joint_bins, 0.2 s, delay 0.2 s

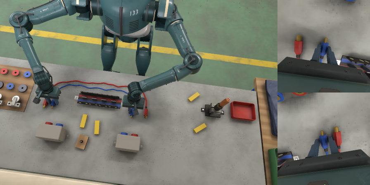R joints 90 59 -105 93 -100 64 -144, 531 -335 835, 25 0 -97, 3 -100 1, 31. L joints 88 31 -101 95 -107 72 -112, 523 115 836, 25 -1 -97, 0 -100 1, 20. Torso joints 341. Base. Camera 841 140 1919, -38 0 -93, -13 99 5

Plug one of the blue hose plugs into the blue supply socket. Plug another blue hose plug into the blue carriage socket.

128 128 128 128 128 128 128 1 128 128 128 128 128 128 128 1 128 128 128 128
